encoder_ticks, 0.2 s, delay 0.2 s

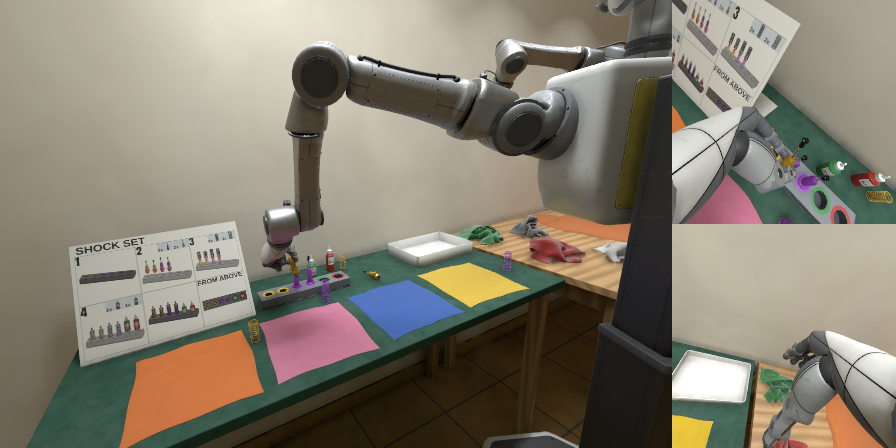R joints 106 41 -65 98 -104 94 -101, 561 31 498, 0 0 -100, 100 0 0, 104, tips 9 -10 133, 25 112 135, 7 113 135, -11 113 131. L joints 12 112 -80 106 114 21 80, 347 737 145, 62 -44 -65, -24 -89 38, 4, tips 16 -35 134, 17 -62 135, 7 -48 68, -11 -47 60. Torso joints 793. Base. Camera -537 626 482, 97 -4 -25, -6 -100 -6
3253,2510,1304,3165,867,3122,897,104,9,-10,133,25,112,135,7,113,135,-11,113,131,2183,3318,1133,3250,3351,2283,2954,4,16,-35,134,17,-62,135,7,-48,68,-11,-47,60,793,0,0,2048

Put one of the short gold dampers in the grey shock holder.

3252,2511,1304,3165,867,3122,897,104,9,-10,133,25,112,135,7,113,135,-11,113,131,2157,3228,1114,3176,3390,2490,2844,0,18,-54,127,20,-44,128,7,-48,68,-11,-47,60,793,0,0,2048
